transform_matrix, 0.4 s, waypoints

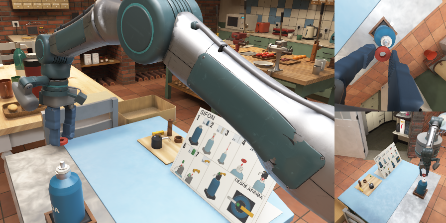R 368 -638 1114, 12 10 -99, 72 68 16, 34. Base. Camera 349 83 1496, -37 -84 -40, -92 39 3
matrix: -0.683 0.721 0.117 0.368 0.731 0.675 0.102 -0.638 -0.006 0.155 -0.988 1.114; gripper: 0.034
base: 0.000 0.000 0.000

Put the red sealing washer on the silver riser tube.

matrix: -0.683 0.721 0.117 0.371 0.731 0.675 0.102 -0.627 -0.005 0.156 -0.988 1.091; gripper: 0.029
